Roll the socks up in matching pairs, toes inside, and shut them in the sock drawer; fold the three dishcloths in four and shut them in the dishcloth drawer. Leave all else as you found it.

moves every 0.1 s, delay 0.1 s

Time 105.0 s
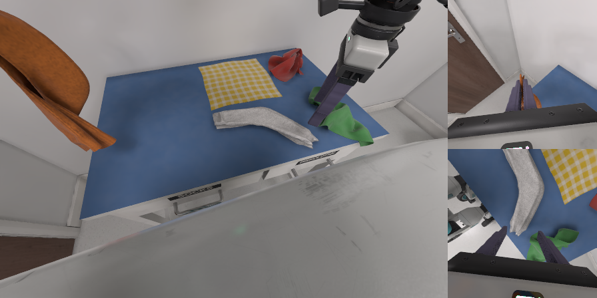C558 R562572319500600500544500590084e625526285 L418517304433571523533500594006e413470234 E481558

L494500497500516500500
L494500498500517500500
L494500497500518500500
L494500497500518500500
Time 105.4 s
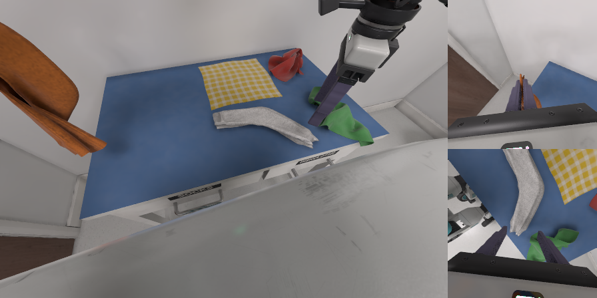C558 R562572319499600500544500590084e625526285 L416517302441570539555500584006e404472225 E481558

L495501497500516500500e477513478
L497501498500513500500e482511481
L498502498500511501500
L500507499501509501500
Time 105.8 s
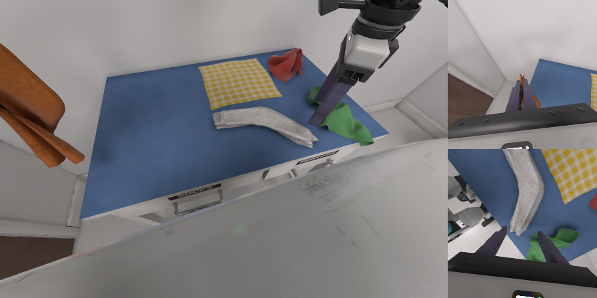C558 R562572319499600500544500590084e625526285 L414517301450570551571500570006e393478216 E481558

L503513499502507501500
L506519499502505501500
L508523500501503501500
L510523502
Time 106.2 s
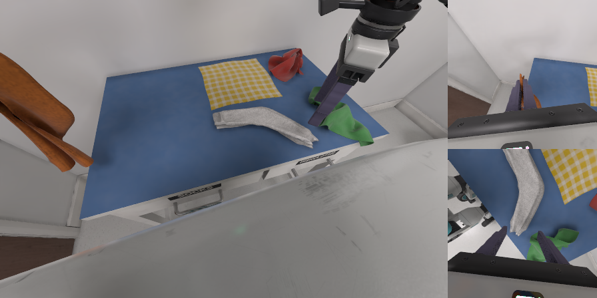C558 R562572319500600500544500590084e625526285 L416524301455567559579500561006e389482213 E481558

L513521503500499500500
L517519504e512490516
L519518505e516489517
L520519505500499500500e516491521
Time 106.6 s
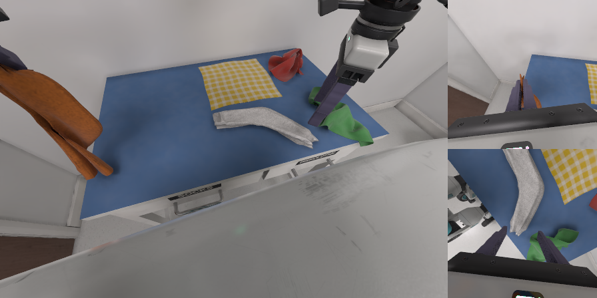C558 R562572319500600500543500590084e625526285 L421533302454567558579500562006e391481219 E481558

L521520505500498500500
L522522505500497499500
L523524504500496499500
L524525504500494500500
